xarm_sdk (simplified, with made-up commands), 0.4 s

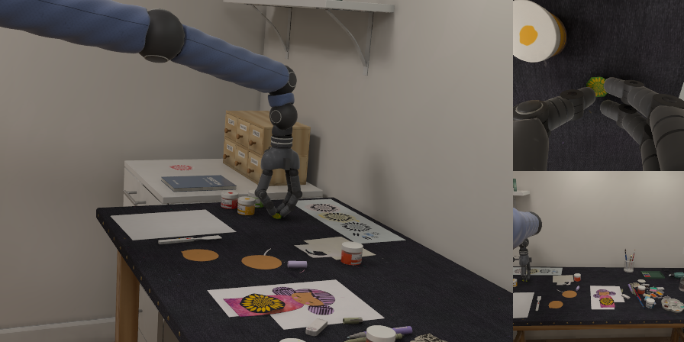R 1031 -103 792, 1 0 -100, 100 -1 1, 7, tips 0 -15 176, 15 16 178, -15 13 177. Camera 180 -1885 1335, 39 89 -22, 92 -39 7
arm.set_servo_cartesian([1030.7, -102.5, 791.8, 179.4, -0.1, 89.7])
arm.set_gripper_position(41)
arm.move_thumb(0.0, -15.2, 175.7)
arm.move_index(15.2, 15.8, 177.9)
arm.move_middle(-15.2, 13.4, 176.9)

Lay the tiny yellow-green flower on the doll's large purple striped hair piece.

arm.set_servo_cartesian([1029.7, -103.6, 824.1, 179.5, 0.0, 89.6])
arm.set_gripper_position(32)
arm.move_thumb(0.0, -14.1, 175.2)
arm.move_index(15.2, 13.7, 176.9)
arm.move_middle(-15.2, 13.1, 176.6)
